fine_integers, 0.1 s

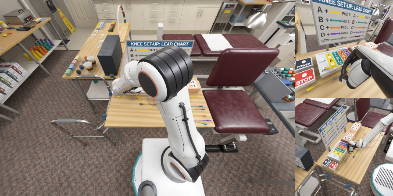R 591 291 177, 28 25 -93, 66 -75 0, 0, tips 25 58 154, 27 73 157, 10 64 89, -15 61 79, -31 59 72. Base. Head 0 54. Camera 14 158 864, 58 0 -81, 0 -100 0
59129,29059,17711,-27612,-10509,-5453,0,2528,5792,15407,2677,7297,15669,957,6426,8869,-1462,6105,7929,-3117,5938,7198,0,0,0,11,9510

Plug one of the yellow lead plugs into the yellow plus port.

57578,28231,19603,-26489,-12435,-5248,0,2760,7650,14362,3115,5487,14440,955,6428,8860,-1498,6154,7890,-3035,5896,7241,1,1,0,4,9506
